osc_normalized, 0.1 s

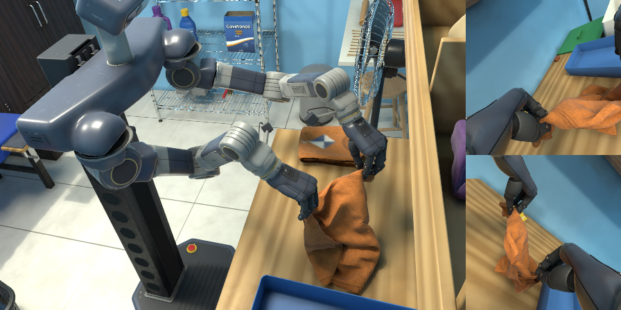R 496 -115 206, 11 0 -99, 99 -3 11, 0, tips 16 50 123, 23 55 126, 6 48 125, -12 47 122, -27 49 109. L 626 30 206, 9 -6 -99, -80 60 -11, 0, tips 15 -38 125, 21 -53 127, 3 -53 124, -13 -47 121, -28 -49 109. Base. Camera 605 -729 922, -30 70 -65, 95 30 -12

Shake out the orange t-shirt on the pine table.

[0.012, 0.009, 0.042, -0.003, -0.019, 0.014, 1.00, 0.000, 0.000, 0.000, 0.000, 0.000, 0.000, 0.000, 0.000, 0.000, 0.000, 0.000, 0.000, 0.000, 0.000, 0.000, -0.022, 0.046, 0.034, -0.007, -0.015, 0.035, 1.00, 0.000, 0.000, 0.000, 0.000, 0.000, 0.000, 0.000, 0.000, 0.000, 0.000, 0.000, 0.000, 0.000, 0.000, 0.000, 0.000, 0.000, 0.000]
